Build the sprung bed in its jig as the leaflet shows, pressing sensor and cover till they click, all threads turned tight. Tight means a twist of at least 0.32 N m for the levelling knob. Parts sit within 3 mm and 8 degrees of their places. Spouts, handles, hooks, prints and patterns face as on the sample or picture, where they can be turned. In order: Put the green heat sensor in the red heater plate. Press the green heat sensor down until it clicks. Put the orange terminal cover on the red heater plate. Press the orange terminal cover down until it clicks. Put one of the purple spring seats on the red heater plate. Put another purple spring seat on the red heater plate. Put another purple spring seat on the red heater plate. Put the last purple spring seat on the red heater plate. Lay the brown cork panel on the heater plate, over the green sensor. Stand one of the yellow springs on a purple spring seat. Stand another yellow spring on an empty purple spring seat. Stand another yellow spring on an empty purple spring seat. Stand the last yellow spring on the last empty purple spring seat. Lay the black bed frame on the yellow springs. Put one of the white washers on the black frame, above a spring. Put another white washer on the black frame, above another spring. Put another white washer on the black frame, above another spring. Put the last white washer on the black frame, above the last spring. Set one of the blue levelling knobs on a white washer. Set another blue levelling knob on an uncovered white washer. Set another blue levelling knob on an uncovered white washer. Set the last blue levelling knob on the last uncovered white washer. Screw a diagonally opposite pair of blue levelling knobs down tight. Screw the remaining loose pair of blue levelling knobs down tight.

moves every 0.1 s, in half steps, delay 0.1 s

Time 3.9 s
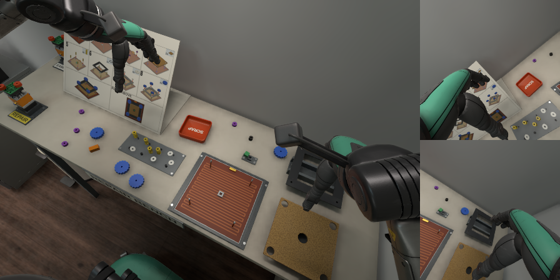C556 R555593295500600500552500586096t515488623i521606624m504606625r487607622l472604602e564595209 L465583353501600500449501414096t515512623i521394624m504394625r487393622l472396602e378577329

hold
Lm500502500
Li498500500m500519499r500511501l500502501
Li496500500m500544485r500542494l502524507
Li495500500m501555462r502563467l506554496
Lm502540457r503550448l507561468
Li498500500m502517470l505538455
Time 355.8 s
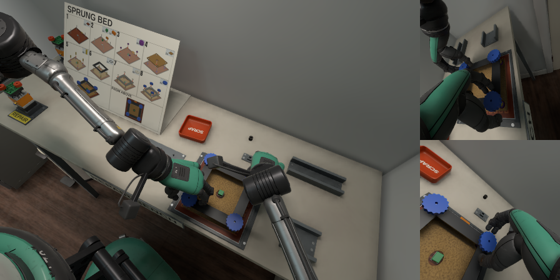C556 R536638315500600499531501595050t515515624i524579625m506579625r491540562l478539556e543588207 L495638301500600500400500496051t515486624i523420626m506421626r490460564l478461558e405571351

R501498499503414500500r500500502 L501498499500414500500e568492473
R503498500501416501500l500500502 L500500500500414500500
R501500501500416500500r499500502 L500500500501414501500
R499502501500414500500t500501500l501500502 L500502500500414503500t500499501i500501500m500501500e577504456
R499498501501414501500t500506500i500497500m500498500r500500501l501500500 L500500500500414503500t500494500i500503499m500503499l500500499
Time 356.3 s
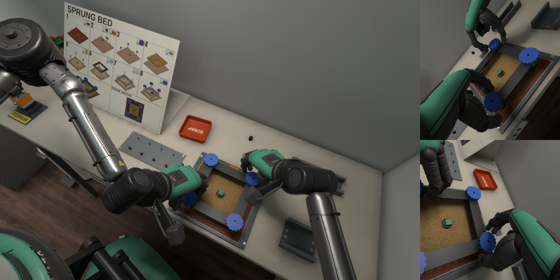C556 R536638315500600500456500590050t515514624i524579625m506579625r490540565l478539559e543590211 L495637301501600499432501427051t515486624i524420626m506421626r490460566l479461560e421571344

R500498500501420501500t500504500i500496500m500496500r500500501l501500501e492506565 L500500500501420501500t500496500i500504500m500504500l500500501
R500498500501438499500t500505500i500495500m500495500 L499500499501438501500t500495500i500505500m500505500l500500501
R500498500501462499500t500504500i500495500m500495500 L497500497501464501500t500496500i500505500m500505500e526492476
R499500499500496500500t500504500i500495500m500495500 L499500499499496501500t500496500i500505500m500505500e506470486
R499500499499528499500t500499500i500495500m500495500 L500498500500526500500t500501500i500505500m500505500l500500499
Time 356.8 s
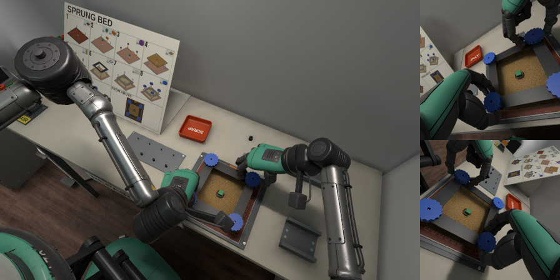C556 R536638315500600501412499548039t515520625i524574625m506574625r490540566l479539560e541592225 L495638301501600500485500401039t515481624i523426625m506426625r490460566l479461560e434572335

R500500500499558499500t500501500i500499500m500500501 L500498500500558500500t500499500i500501500m500501500
R500500500500578500500t501507499i499498500m500498500r500500499l500500499 L499498499500578500500t500493499i500502499m500502499r500500499e445502543
R500500500500586500500t502513497i499497499m500496498r500500497l500500497e507482434 L497500500500584500500t500486498i500504499m500503499r500500497l501500497
R500500500500586500500t502516496i499494498m500493497 L499500499500584500500t500484497i499507499m500505498
R500498500500584500500t502515497r500500497l501500497 L500498500500584500500t500486497m500506498r500500497
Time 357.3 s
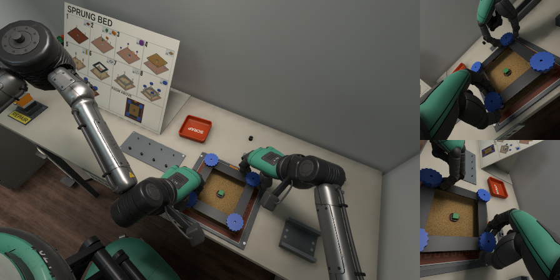C556 R536638315500600500448500585036t515521624i524571626m506572625r490540565l479539559e543591213 L495638301501600500439500421036t516479624i524427625m506428625r490460565l479461559e424569342

R497498500500584500500i499492499m500493498r500500497l501501497 L500498500499586501500t500486497i499509498m500508498r500500497l501499497e425506537
R499498501500586500500 L499500501497586500500
R499498501501586501500r500500497l500500498 L499500501499584499500r500500497e440504520
R500500500500586500500t502515497l500500498 L499498501499584499500r500500497l500500498
R500500500500586500500m499493498r500501497l500500498 L500498500500584500500
